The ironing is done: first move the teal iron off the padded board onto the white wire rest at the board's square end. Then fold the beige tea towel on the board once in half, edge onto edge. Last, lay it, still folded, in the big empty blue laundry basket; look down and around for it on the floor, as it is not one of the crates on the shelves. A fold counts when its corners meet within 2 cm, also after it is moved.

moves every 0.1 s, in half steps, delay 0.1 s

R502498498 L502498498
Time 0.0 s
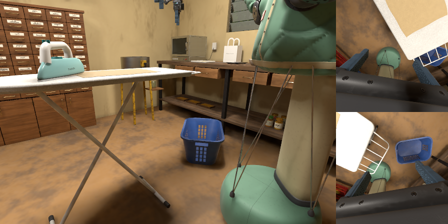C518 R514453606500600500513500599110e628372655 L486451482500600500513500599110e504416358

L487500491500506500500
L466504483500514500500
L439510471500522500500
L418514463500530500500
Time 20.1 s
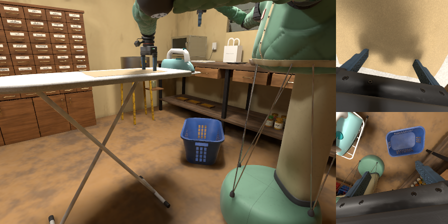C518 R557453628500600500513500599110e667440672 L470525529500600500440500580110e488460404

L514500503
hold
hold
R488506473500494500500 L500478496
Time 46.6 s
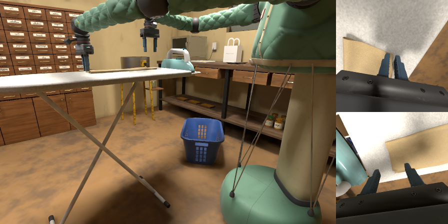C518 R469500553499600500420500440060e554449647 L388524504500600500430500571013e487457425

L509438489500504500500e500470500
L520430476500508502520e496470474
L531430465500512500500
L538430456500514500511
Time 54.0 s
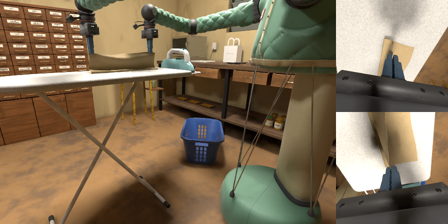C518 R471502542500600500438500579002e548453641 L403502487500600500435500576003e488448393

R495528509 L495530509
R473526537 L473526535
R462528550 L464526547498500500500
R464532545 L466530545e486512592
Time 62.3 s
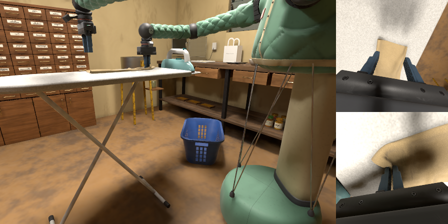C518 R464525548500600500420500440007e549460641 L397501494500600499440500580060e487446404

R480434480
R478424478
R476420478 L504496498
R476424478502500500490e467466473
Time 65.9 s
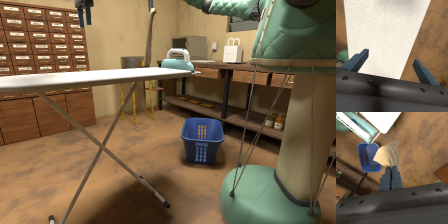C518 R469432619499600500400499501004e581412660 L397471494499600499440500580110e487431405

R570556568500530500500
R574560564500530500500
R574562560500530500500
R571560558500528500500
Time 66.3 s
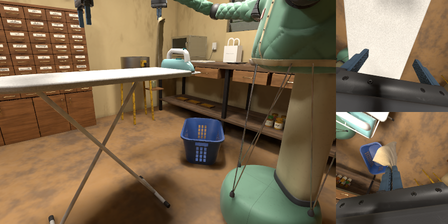C518 R483445633499600500403499523004e599421668 L397471494499600499440500580110e487431405

R574562560502530498500
R573558558502530498500
R573560558500528500500
R576562560500528500500
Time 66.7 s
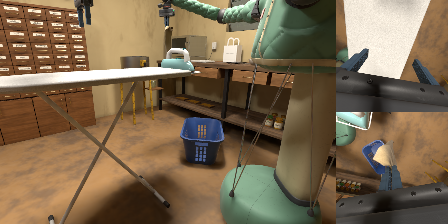C518 R498458646500600501410500544004e616429673 L397471494499600499440500580110e487431405

R573560558500528500500
R573562558500530500500
R573560558500530500500
R574560560500530500500
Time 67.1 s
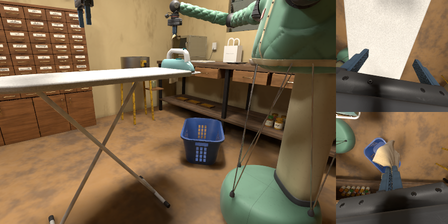C518 R514472659500600500421500561004e635437675 L397471494499600499440500580110e487431405

R574560560500528500500
R573560558500528500500
R574560560500530500500
R574560560502530500500
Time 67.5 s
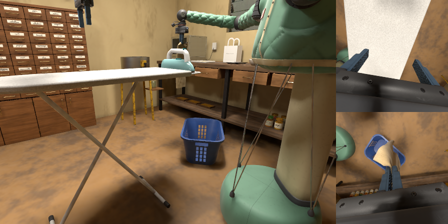C518 R529485671500600500436500576004e653442675 L397471494499600499440500580110e487431405

R576562562502530500500e563516488
R576562560500530500500e559520487
R574560560500530500500
R571558558500528500500
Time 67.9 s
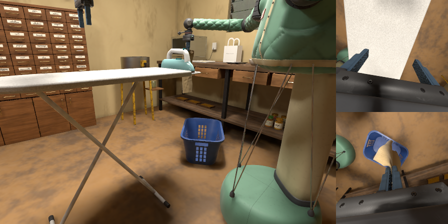C518 R544499685500600500454500589004e669446672 L397471494499600499440500580110e487431405

R573562558502528500500
R574560560502530500500
R576562560500530500500
R574560560500528500500e537508487
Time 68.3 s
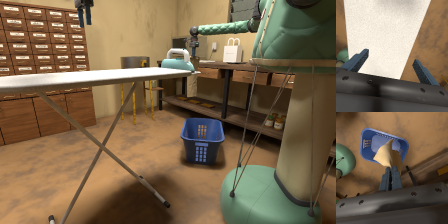C518 R559512697500600500473500596004e681447668 L397471494499600499440500580110e487431405

R574560562502530500500e533512487
R574560560502530500500
R573560558500530500500
R576562560500530500500
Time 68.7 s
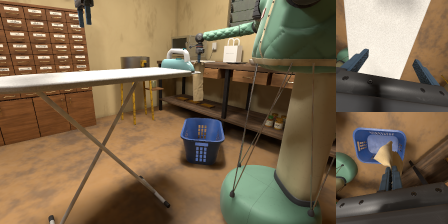C518 R575526710500600500494500600004e690449665 L397471494499600499440500580110e487431405

R571558558502528502500e512508495
R567556554502526500500
R560548547502522500500
R543532534500516500500
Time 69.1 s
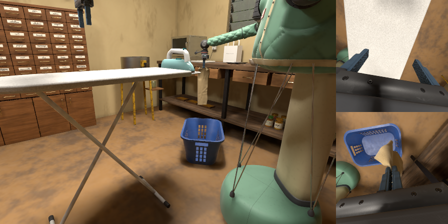C518 R589539722500600500514500599004e695450662 L397471494499600499440500580110e487431405

R528518522500512500500
R513506509
hold
hold
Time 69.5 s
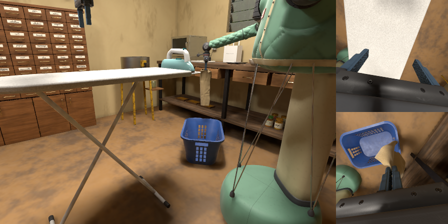C518 R594543726500600500521500598004e696449662 L397471494499600499440500580110e487431405

hold
hold
hold
R502500498 L502500496
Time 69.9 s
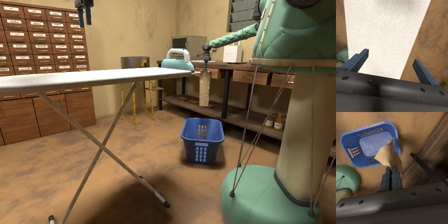C518 R594543726500600500520500598004e696449662 L397471494499600499440500580110e487431406

R502510498e490516503 L502510496e499516514
R502524498e492532503 L504526498e499532514
R502538498e492548503 L504540498e497546516
R500548498e488548505 L502548498e497554514
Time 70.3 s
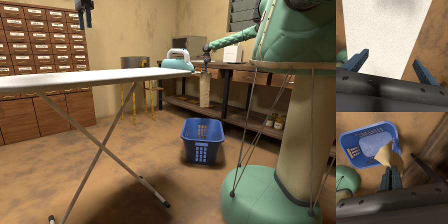C518 R594547726500600500520500598004e696452662 L397475494499600499440500580110e487434405

R500546498e487538507 L502546498e497550514
R502544498e487538507 L502548498e497548514
R502540498e490542505 L502542498e499546514
R502540498e490546505 L504540498e499548514
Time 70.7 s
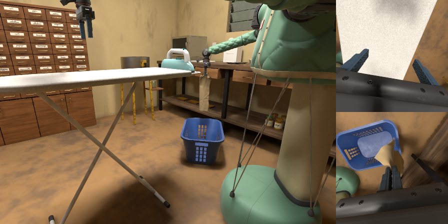C518 R594558726501600500520500598004e696462662 L397486494499600499440500580110e487444405

R502544498e490546505 L504544498e499552514
R502544498e490546505 L502546498e497550514
R500538498e490542505 L502538498e497544514
R502536498e490540505 L502536498e499542514
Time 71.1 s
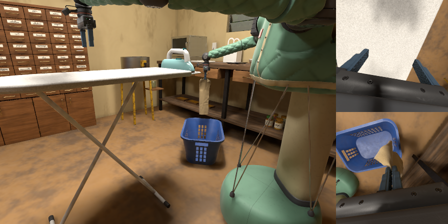C518 R594567726500600500520500598004e696471662 L397495494499600499440500580110e487454405

R502528498e494542503 L502530498e499540514
R502516498e494534503 L502518498e499530514
hold
hold
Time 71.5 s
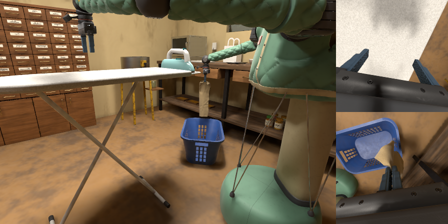C518 R594573726500600500520500598004e696480662 L397501494499600499440500580110e487461406

hold
hold
hold
hold
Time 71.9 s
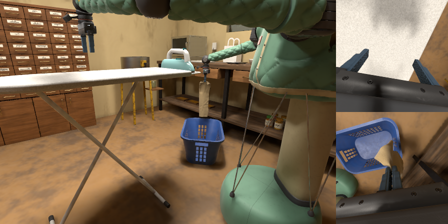C518 R594573726500600500520500598004e696480662 L397501494499600499440500580110e487461406

hold
hold
R500526498
R500556498
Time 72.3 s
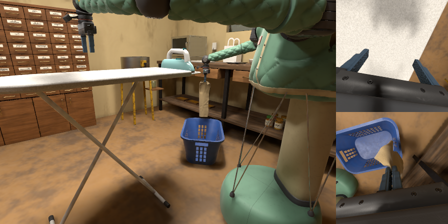C518 R594573726500600500520500598004e696480662 L397501494499600499440500580110e487461406

R500586500e459506518 L502498498
R500600500500502502500
R500606498
R500604496e436502524
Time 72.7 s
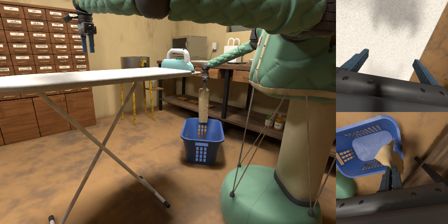C518 R594593726500600500521500598004e690481665 L397501494499600499440500580110e487462406

R502608498e422504527
R500606498e410500528
R500608498e392494530
R500606498
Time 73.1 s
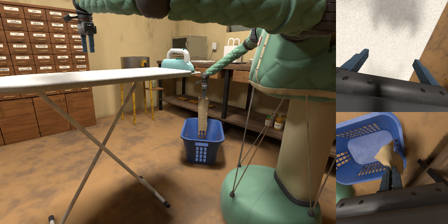C518 R593616726500600500521500598004e677481669 L397501494499600499440500580110e487461406

R502588500
R502572498
R502564496
R497570484
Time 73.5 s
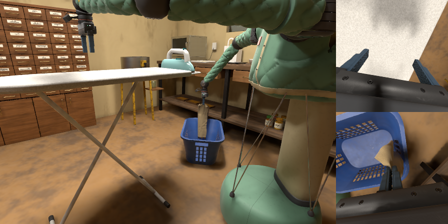C518 R594635726500600500521500598004e654479674 L397501494499600499440500580110e487461406

R493578470498500500500
R492574455
R491564443498500502500e449544494
R488554433496500502500e473544494
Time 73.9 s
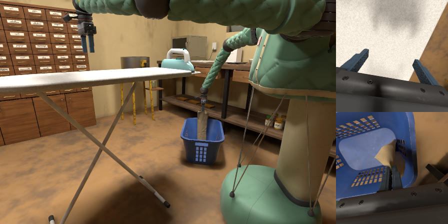C518 R592651719500600499521501598004e634484675 L397501494499600499440500580110e487461405

R490552431494500501500e479542492
R485552427494500501500e475548492
R488550431494502503500e479546492
R488548431494500503500e483548491
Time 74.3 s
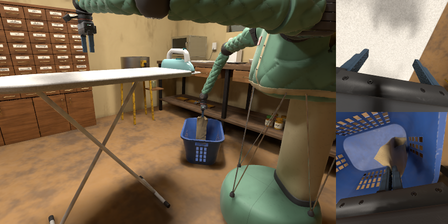C518 R589663705499600495521505598004e630492674 L397501494499600499440500580110e487461405

R488548431494500503500e485548489
R488548431494500501500e481550488
R486548431494500501500e473550486
R486550433492500503500e469550485
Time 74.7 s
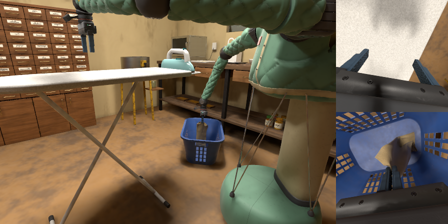C518 R586674691498600491521510597004e628501672 L397501494499600499440500580110e487461405

R486550433492500503500
R488552433492500503500
R488552433492500501500
R488554435492502501500
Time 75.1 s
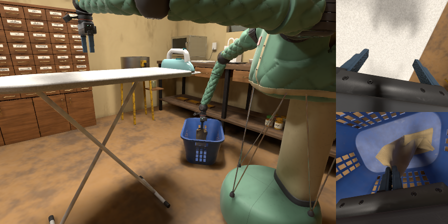C518 R583686677497599485521516597004e622510669 L397501494499600499440500580110e487461405

R486556437492500503500
R489558439492500503500
R488558437492500503500
R489558441492500503500e483568465
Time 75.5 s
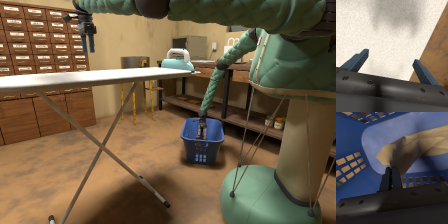C518 R581699664496598479521521595004e619523664 L397501494499600499440500580110e487461405

R489560441492500503500e488574461
R489562443492500501500e500578458
R491564445494500501500
R489566447496500502500
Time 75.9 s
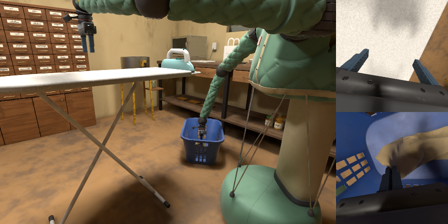C518 R578712652495596473520527594004e618537657 L397501494499600499440500580110e487461405

R490564451496500502500e501580446
R492570451
R494572454
R492564461
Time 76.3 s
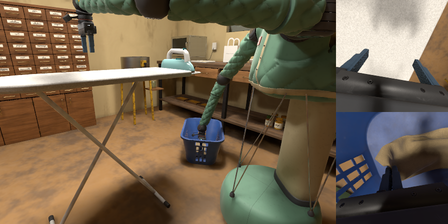C518 R576727641494595471520530593004e618553646 L397501494499600499440500580110e487461405

R493554466
R494548472
R494542476502502500528e497556442
R499526484
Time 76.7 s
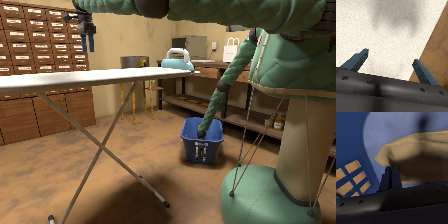C518 R574739635494595471520530593004e616566634 L397501494499600499440500580110e487461406

R499508494
R500498500
hold
hold
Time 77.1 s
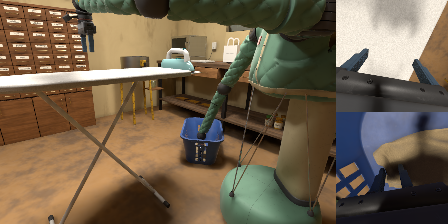C518 R574742633494596471521529593032e617571630 L397501494499600499440500580110e487461406

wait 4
R498496502
hold
hold
hold
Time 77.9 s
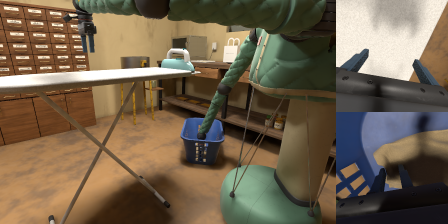C518 R574741634494596472521529593032e617570630 L397501494499600499440500580110e487461406

R501470508
R503442516
R504422528
R506420526500498500509e502422568
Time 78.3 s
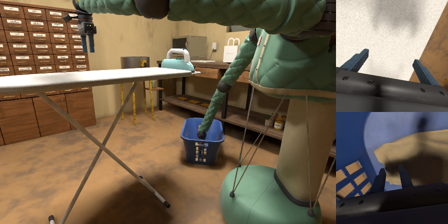C518 R575736635494596472521529593032e618565636 L397501494499600499440500580110e487461406

R511414531504500500500e498414568
R513412537506500499521e496412565
R516406547508500497500
R519400553512498497513
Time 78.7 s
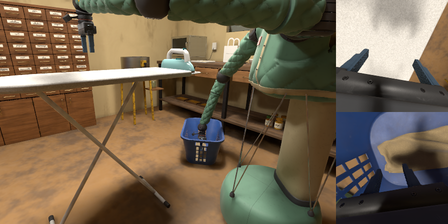C518 R576719641494596474521526594054e618546651 L397501494499600499440500580110e487461406

R523398552512498497500
R525402552512500497513
R525402554512500497500e506404540
R523400552514500497513e521410536
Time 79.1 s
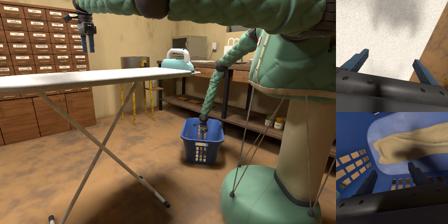C518 R581699652496598483521518596080e617523663 L397501494499600499440500580110e487461406

R525400554514500497500e551418534
R523404552514500497512e563426529
R523404552512500497500
R520408546512500497505 L502498498
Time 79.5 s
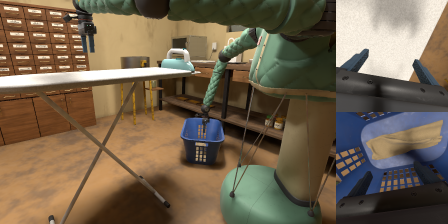C518 R586679664498600492521508597105e627504671 L397501494499600499440500580110e487461405

R517428537510500497500
R512450525506500499500
R505474514
R502490504502498500500
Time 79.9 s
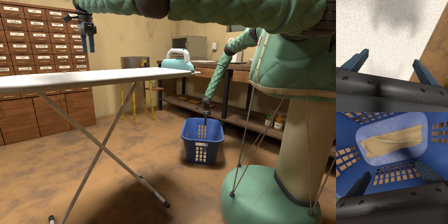C518 R590664672500600499521501598110e638492674 L397501494499600499440500580110e487461406

hold
R500498498500500500500 L502496496
hold
hold
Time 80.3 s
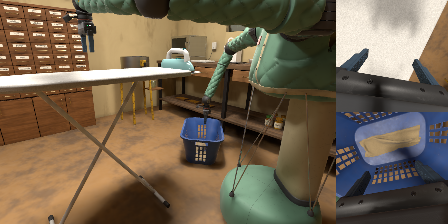C518 R590663673500600499521501598110e638491674 L397501494499600499440500580110e487461406

R502496498
hold
R499508492500504498493 L502498498
R496526480497510492500
R493546466493516489480
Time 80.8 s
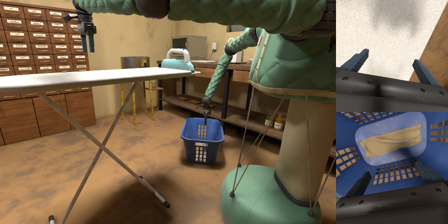C518 R590665671501600499523501597110e638492674 L397501494499600499440500580110e487461405

R492560457491522485500
R492570451488526481488e426572479
R489570449488526481500e427576474
R489572447488528481487e431582468
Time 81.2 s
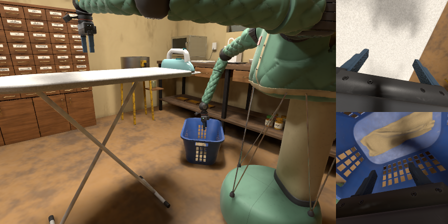C518 R588678663512599490539505592078e627503671 L397501494499600499440500580110e487461406

R491570449490528481500
R489570447490526481487
R489572449490526481500 L504498498
R487574447488526481488
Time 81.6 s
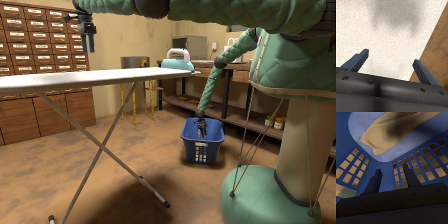C518 R585694652523595479557505582052e615519665 L397501494499600499440500580110e487461405

R489570449488526481500
R489570449490526483486e464596439
R489572449490524483500e466598431
R492570453493520487500e474596428
